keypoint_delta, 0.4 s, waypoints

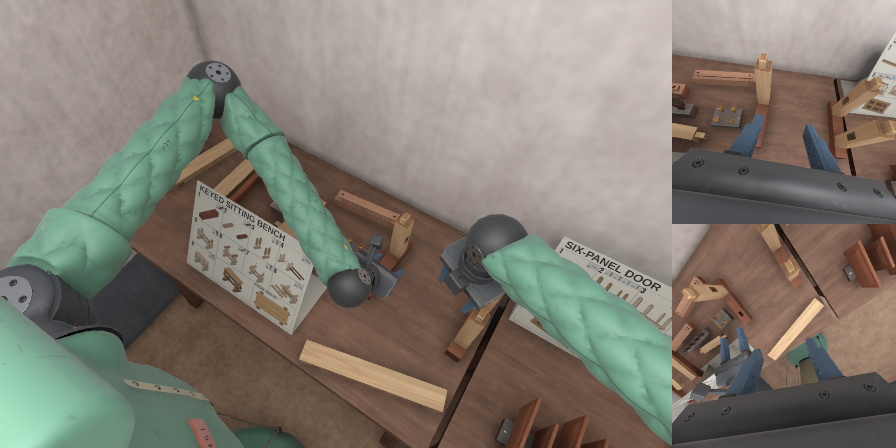R 224 744 336, -5 100 8, 50 9 -86, 60. L 120 910 480, 47 67 57, 76 2 -66, 56. Base. Camera 1193, -1 83 55, 100 1 0

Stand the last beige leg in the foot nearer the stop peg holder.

R468599610484489515436499498 L451424646469540460473540464
